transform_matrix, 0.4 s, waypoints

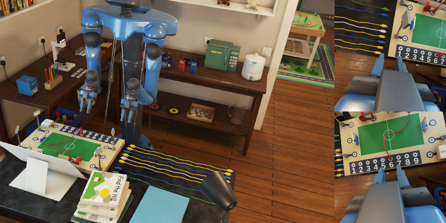R 442 -101 173, 54 1 -84, 0 -100 -1, 35. L 442 171 173, 53 -1 -85, 0 -100 0, 35. Base. Camera 1941 767 1306, -82 -19 -55, -27 96 8
right matrix: 0.842 0.001 0.540 0.442 -0.003 -1.000 0.007 -0.101 0.540 -0.007 -0.842 0.173; gripper: 0.035
left matrix: 0.847 -0.004 0.531 0.442 -0.001 -1.000 -0.005 0.171 0.531 0.004 -0.847 0.173; gripper: 0.035
base: 0.000 0.000 0.000

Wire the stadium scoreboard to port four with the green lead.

right matrix: 0.842 0.001 0.539 0.443 -0.003 -1.000 0.006 -0.102 0.539 -0.007 -0.842 0.172
left matrix: 0.847 -0.002 0.531 0.443 -0.001 -1.000 -0.001 0.178 0.531 0.000 -0.847 0.173
